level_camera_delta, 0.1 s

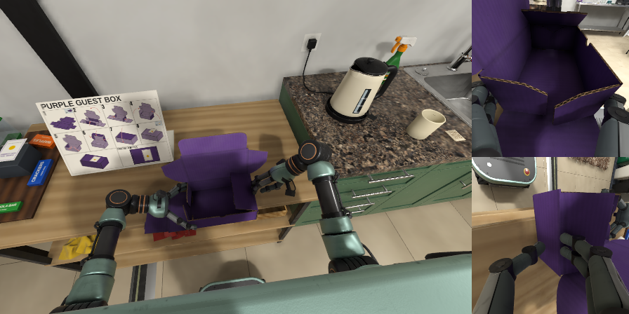R 87 644 325, -59 81 -8, -80 -59 -12, 22, tips 0 -16 145, 12 23 150, -12 23 150. L -156 690 287, 91 39 15, 16 1 -99, 126, tips 0 81 141, 12 -83 140, -12 -83 142. Base. Head -7 54. Camera 1532, 0 81 59, 100 0 0

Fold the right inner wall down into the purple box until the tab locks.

R495498499500500501515t500496500i500512501m500512500 L505501501500500500500t500481508i500508504m500522509 B500500500
